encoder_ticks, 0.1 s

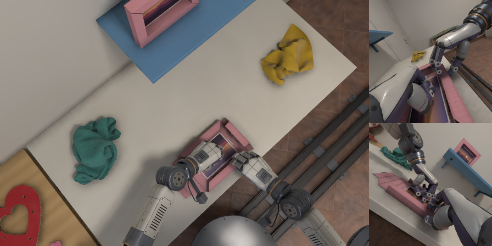R joints -44 -1 8 130 32 -21 -31, 352 -229 811, 52 3 -85, 85 6 52, 15, tips 15 33 124, 20 63 125, 4 64 125, -12 59 121, -27 61 109. L joints 50 7 -85 73 102 -35 -45, 410 -203 794, -22 -36 -91, -8 93 -35, 0, tips 21 -44 80, 18 -45 123, 6 -44 74, -10 -40 66, -23 -39 60. Torso joints 720. Base. Camera 390 -26 1816, 18 -16 -97, -67 -75 0
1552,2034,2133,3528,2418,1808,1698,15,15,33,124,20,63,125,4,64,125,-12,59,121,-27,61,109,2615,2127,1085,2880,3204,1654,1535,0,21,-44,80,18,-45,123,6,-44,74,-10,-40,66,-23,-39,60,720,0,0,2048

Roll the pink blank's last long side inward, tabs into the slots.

1570,2038,2132,3516,2395,1794,1726,0,16,41,122,20,59,124,4,60,124,-12,58,121,-27,61,109,2605,2117,1086,2850,3210,1647,1514,0,21,-44,80,16,-51,125,6,-44,74,-10,-40,66,-22,-39,61,719,0,0,2048
